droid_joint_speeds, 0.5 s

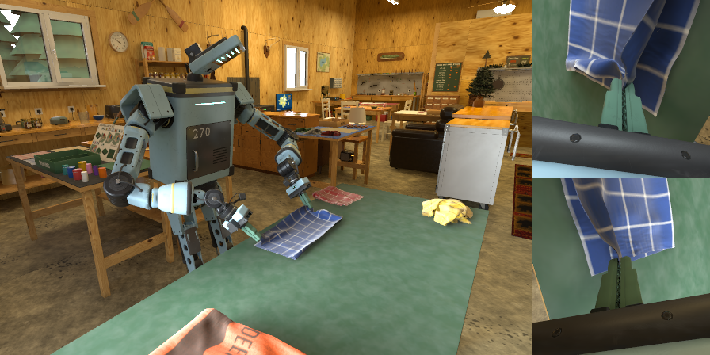R joints 34 43 -58 103 26 -40 -38, 477 -164 842, 62 39 -68, 75 -1 67, 2. L joints 49 45 -77 105 13 -57 -15, 483 198 840, 66 -9 -75, -75 0 -66, 2. Torso joints 520. Base. Camera 1138 -948 1374, -59 75 -29, 79 61 -2

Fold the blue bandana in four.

[-0.01, -0.01, 0.00, -0.02, -0.01, 0.01, 0.00, 0.96, 0.00, 0.00, 0.00, 0.01, 0.00, 0.00, 0.00, 0.99, 0.000, 0.000, 0.000, 0.000]
